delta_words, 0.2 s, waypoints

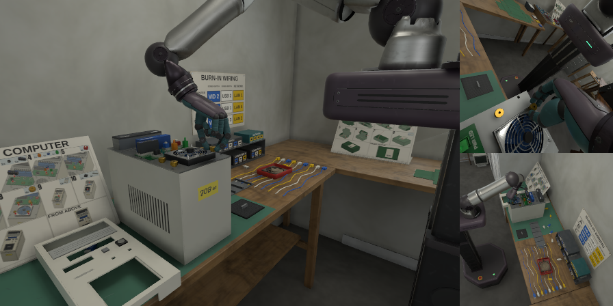R -45 148 619, 0 100 0, 99 0 -14, 13, tips 15 32 124, 24 60 126, 6 61 125, -10 40 66, -22 39 59. Base. Camera 422, 0 26 97, 100 0 0

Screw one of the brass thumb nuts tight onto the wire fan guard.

R right 0 close 5t500499500i500498500m500495500r500500500l500500500 B500500500
